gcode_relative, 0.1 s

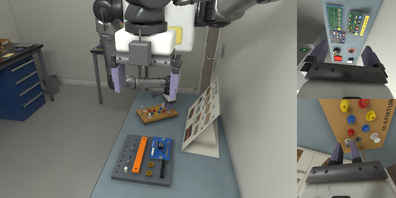R -178 31 73, 1 0 -100, -82 -57 -1, 23. L 608 90 606, 0 0 -100, 0 100 0, 94. Base. Camera 949 179 779, -84 -21 -50, -24 97 0

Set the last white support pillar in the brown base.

T1 G91 G1 X19.6 Y-4.4 Z4.3 A0.0 B0.0 C-0.2 S23.3
